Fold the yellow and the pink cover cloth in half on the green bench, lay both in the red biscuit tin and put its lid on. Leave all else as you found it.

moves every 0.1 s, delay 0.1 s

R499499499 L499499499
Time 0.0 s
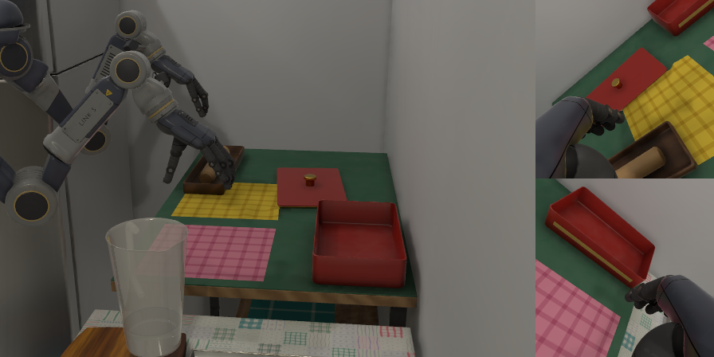C518 R471596553500600500599500490096t515488623i521606624m504606625r487607622l472604602e394602544 L448589659500600500401500510096t515512623i521394624m504394625r487393622l472396602e388605668

B504501500
B515502501
B528504502
B538505502
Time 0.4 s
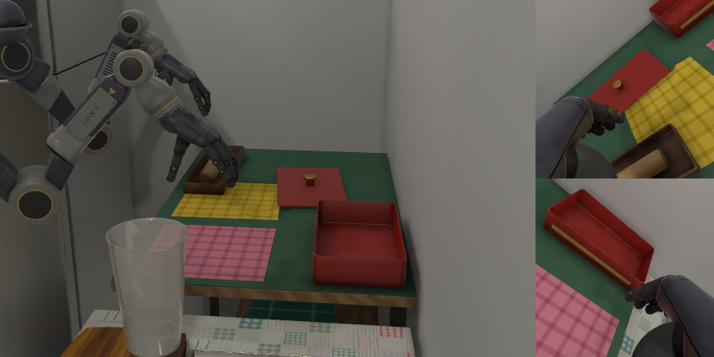C518 R474596553501600500600499490096t515488623i521606624m504606625r487607622l472604602e397602544 L451588660500600500400500510096t515512623i521394624m504394625r487393622l472396602e391605668

B542506502
B540506503
B532505502
B519503501
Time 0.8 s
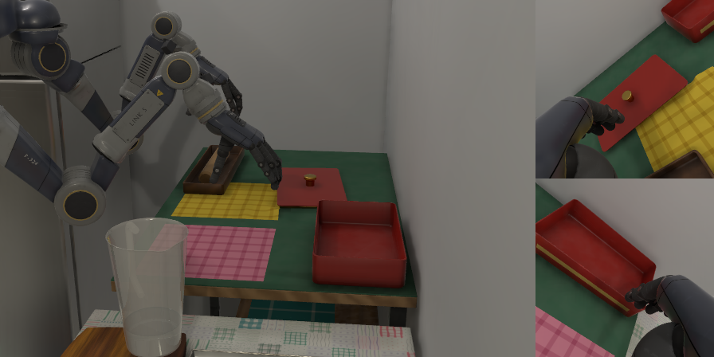C518 R494597555499600500600501491096t515488623i521606624m504606625r487607622l472604602e415602545 L471590661499600500400499509096t515512623i521394624m504394625r487393622l472396602e408605669

hold
hold
hold
hold
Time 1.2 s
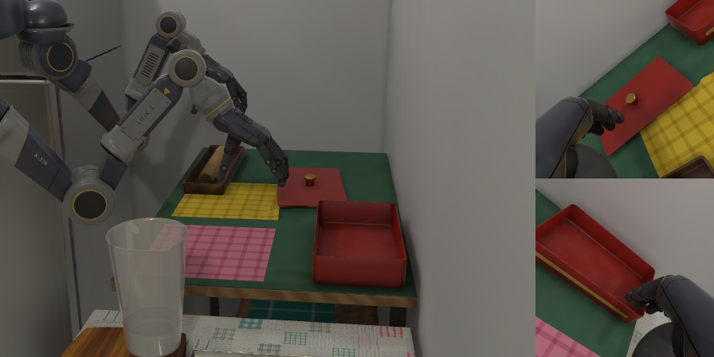C518 R495596555500600500600500491096t515488623i521606624m504606625r487607622l472604602e420602546 L471589662500600500400500509096t515512623i521394624m504394625r487393622l472396602e412605670

hold
hold
hold
hold
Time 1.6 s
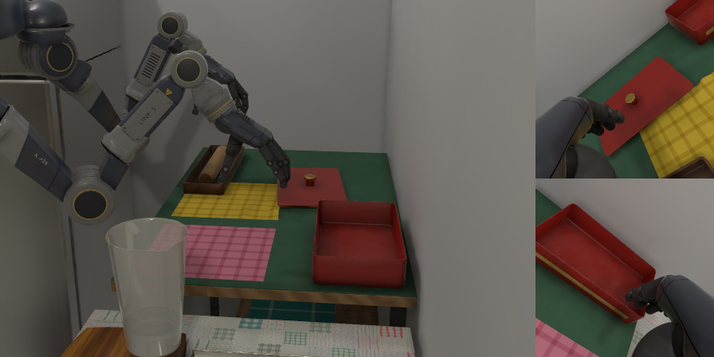C518 R497597555500600500600500491096t515488623i521606624m504606625r487607622l472604602e420602546 L473589662499600500400499509096t515512623i521394624m504394625r487393622l472396602e412605670

hold
hold
hold
L504499500500499500500
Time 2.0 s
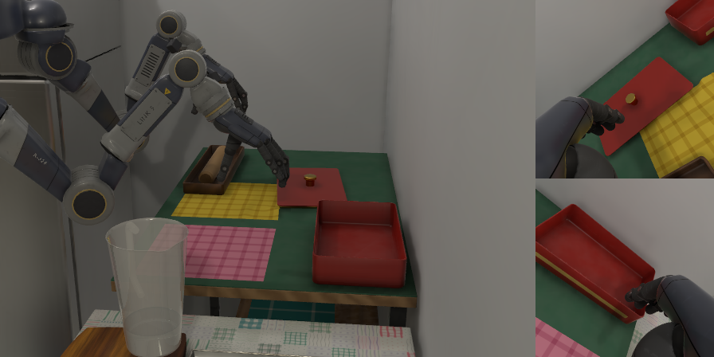C518 R496596555500600500600500491096t515488623i521606624m504606625r487607622l472604602e420602546 L472589662500600500400500509096t515512623i521394624m504394625r487393622l472396602e412605670

L512498503499497499500
L522498506498495498500e510498493
L531500508497493497500e515498488
L539502510497491497500e517496487
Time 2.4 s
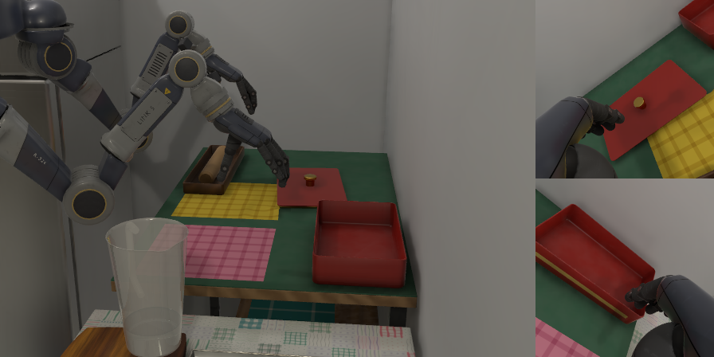C518 R496596555500600500600500491096t515488623i521606624m504606625r487607622l472604602e420602546 L480589664502600497400502503096t515512623i521394624m504394625r487393622l472396602e415604669

L545504511497490497500e520494485
L548507510498490497500e521494482
L549513507499490498500e521493479
L549517503500491499500e521493476
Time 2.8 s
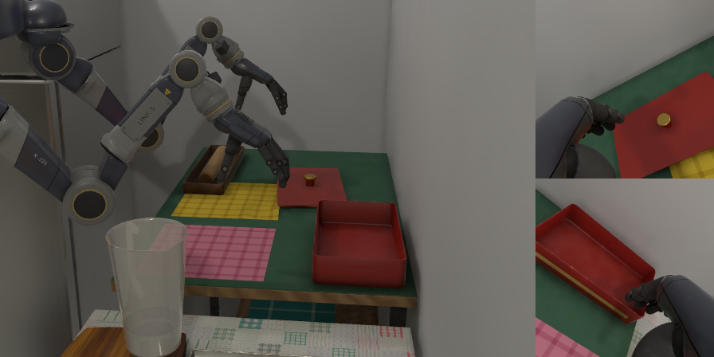C518 R496596555500600500600500491096t515488623i521606624m504606625r487607622l472604602e420602546 L501592669505600493401504489096t515512623i521394624m504394625r487393622l472396602e423602662

L546522498501493500500e520493474
L542525493502495501500e518493473
L536526488503496502500e515493474
L530525484504498502500e512494476
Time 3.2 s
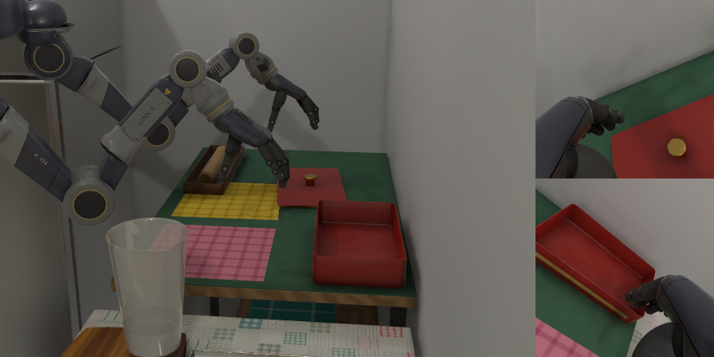C518 R496596555500600500600500491096t515488623i521606624m504606625r487607622l472604602e420602546 L521602668503600494402502479096t515512623i521394624m504394625r487393622l472396602e432598652

L523523483504500501500e509495478
L517519484504500501500e506497482
L510514487503500501500e504498487
L505507492
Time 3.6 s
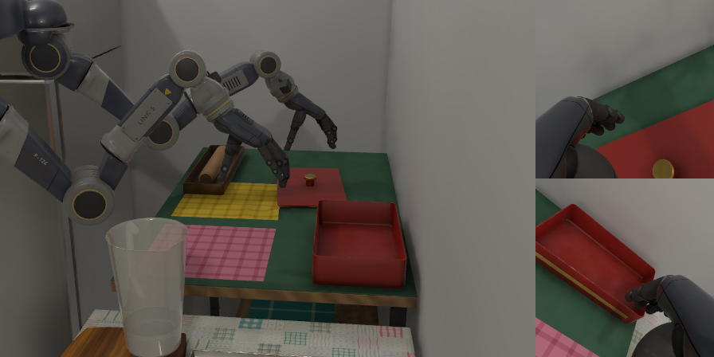C518 R496596555500600500600500491096t515488623i521606624m504606625r487607622l472604602e419602546 L530612661500600499402500479096t515512623i521394624m504394625r487393622l472396602e437596643

hold
hold
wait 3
L498498498
hold
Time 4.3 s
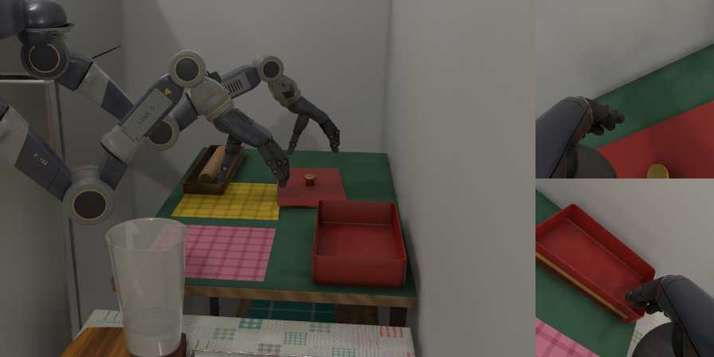C518 R496596555500600500600500491096t515488623i521606624m504606625r487607622l472604602e420602546 L531613660500600500402500479096t515512623i521394624m504394625r487393622l472396602e437596641

hold
L498499499
R499502499 L498502499
R499509499e500509500 L499508499e501508499
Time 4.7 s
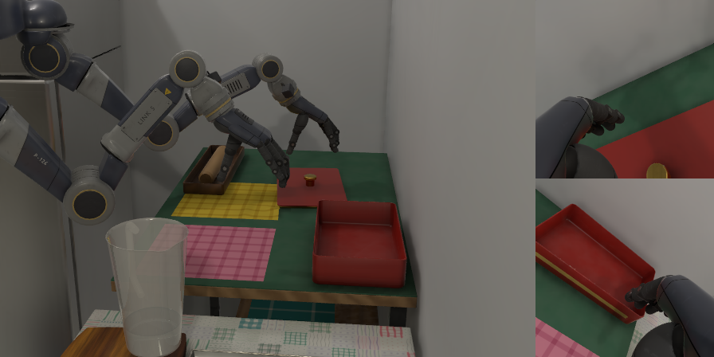C518 R496596555500600500600500491096t515488623i521606624m504606625r487607622l472604602e420602546 L531613660500600500402500479096t515512623i521394624m504394625r487393622l472396602e437596641

R499515499e502516500 L499515500e502515500
R499517499e502518500 L499516500e502517500
R499512499e501513500 L499511500e501512500
hold
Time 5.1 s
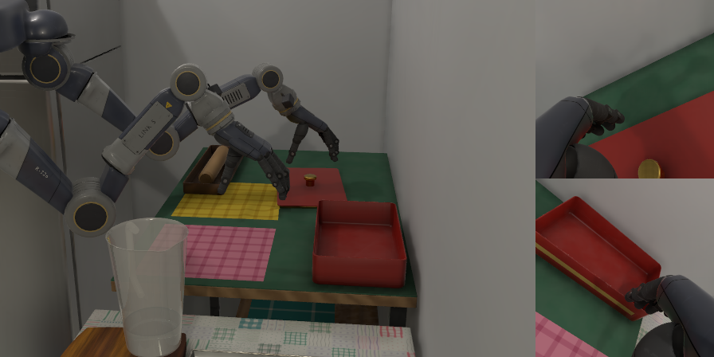C518 R496603555500600500600500491096t515488623i521606624m504606625r487607622l472604602e420608546 L531620660500600500402500479096t515512623i521394624m504394625r487393622l472396602e437602641

L498499499
hold
L499500499
hold
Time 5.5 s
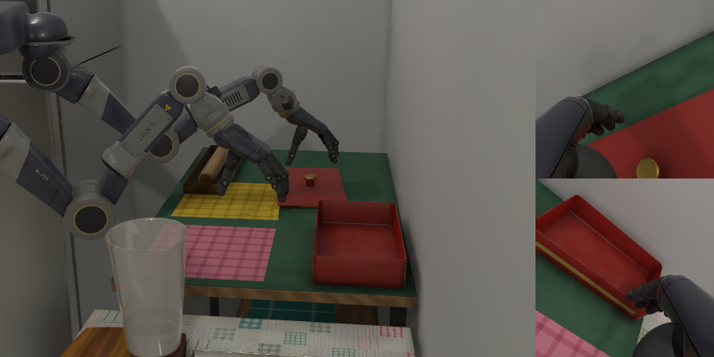C518 R496604555500600500600500491096t515488623i521606624m504606625r487607622l472604602e419610546 L531620660500600500402500479096t515512623i521394624m504394625r487393622l472396602e437603641

L499502499t500495501i500504501m500505500r500505500l500503502
L499510500t500489501i500512501m500512500r500512500l500509505
L498518501t500489501i500513501m500512500r500512500
L498521501t500487500i500512500m500512500r500512500l501509504
